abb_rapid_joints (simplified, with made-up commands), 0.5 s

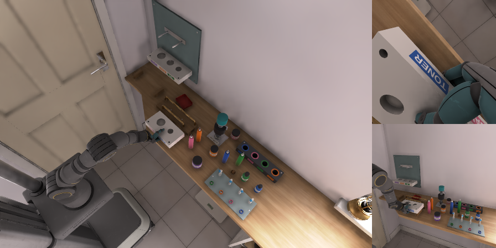R joints 24 48 30 113 35 -26 130, 584 9 73, 98 0 -18, -18 -1 -98, 31, tips 13 18 104, 19 61 105, 3 62 105. Torso joints 590. Base. Camera 231 -537 1223, 36 37 -86, 72 -70 1
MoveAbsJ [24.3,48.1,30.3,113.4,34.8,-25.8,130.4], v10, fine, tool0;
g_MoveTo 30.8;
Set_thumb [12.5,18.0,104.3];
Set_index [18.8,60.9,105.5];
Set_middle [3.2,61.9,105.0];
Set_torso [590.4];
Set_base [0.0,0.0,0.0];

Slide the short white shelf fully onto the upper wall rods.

MoveAbsJ [9.8,31.6,27.3,114.4,70.5,-23.3,111.6], v200, fine, tool0;
g_MoveTo 16.2;
Set_thumb [15.6,43.9,96.1];
Set_index [17.6,42.5,100.5];
Set_middle [3.3,51.3,102.0];
Set_base [-0.1,0.0,0.0];
